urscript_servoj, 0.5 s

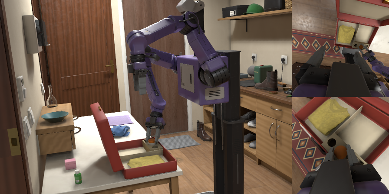R joints 118 -9 38 119 2 37 -58, 377 93 67, 37 53 -76, 82 -57 0, 40. L joints 162 -19 -28 99 51 -88 -5, 472 322 386, 0 0 -100, 0 -100 0, 94. Torso joints 708. Base. Camera 752 1616 619, -22 -95 -20, -97 24 -7
servoj([2.0610, -0.1513, 0.6650, 2.0770, 0.0315, 0.6495, -1.0191]) # right
rq_move(147) # right
servoj([2.8259, -0.3261, -0.4835, 1.7298, 0.8959, -1.5379, -0.0789]) # left
rq_move(0) # left
set_torso([0.708])
set_base([0.000, 0.000, 0.0000])

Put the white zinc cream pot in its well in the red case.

servoj([2.0659, -0.1610, 0.6626, 2.0751, 0.0474, 0.6426, -1.0203]) # right
rq_move(106) # right
